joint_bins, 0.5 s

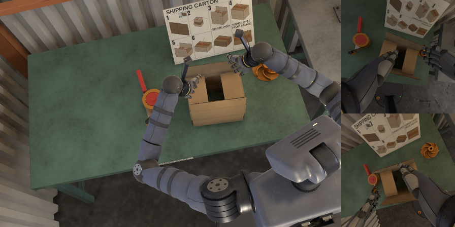R joints 54 13 -47 92 52 -89 117, 569 58 360, -9 83 -55, 55 -41 -72, 30, tips 56 104 74, 27 144 97, 5 154 102, -17 141 102, -40 123 85. L joints 46 42 -37 103 78 -88 86, 509 127 356, -34 -76 -56, -69 -20 69, 30, tips 56 -103 75, 27 -144 97, 5 -154 102, -18 -145 97, -40 -123 85. Torso joints 856. Base. Camera -91 284 1674, 39 1 -92, -26 -96 -12

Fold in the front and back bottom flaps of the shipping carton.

153 118 112 90 142 121 55 79 128 128 128 128 128 128 128 128 128 128 128 128 128 128 128 131 135 115 150 119 119 82 80 128 128 128 128 128 128 128 128 128 128 128 128 128 128 128 128 128 128 128
